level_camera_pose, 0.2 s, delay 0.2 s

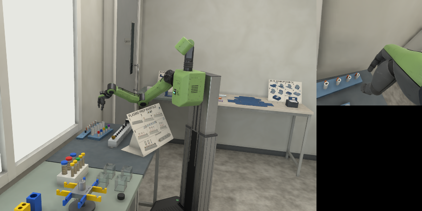R -433 617 2196, -15 99 4, -57 -12 81, 21, tips 15 22 125, 15 72 125, 6 43 74, -10 40 66. Base. Camera 803, 1 25 97, 100 -6 0
R392654799485599504443488581021t500500500i500500500m500500500r500500500 B500500500

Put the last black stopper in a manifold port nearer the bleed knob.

R391654798486599504442488581021i499500500 B500500592
